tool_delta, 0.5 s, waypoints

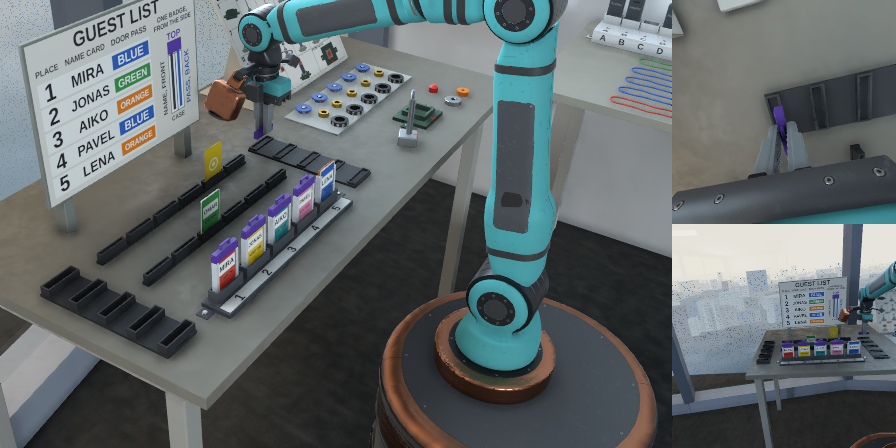R -113 831 1570, 0 100 0, 87 0 -50, 9. Camera 1666, 3 57 82, 100 -6 0

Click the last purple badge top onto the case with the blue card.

R399675436500500500491
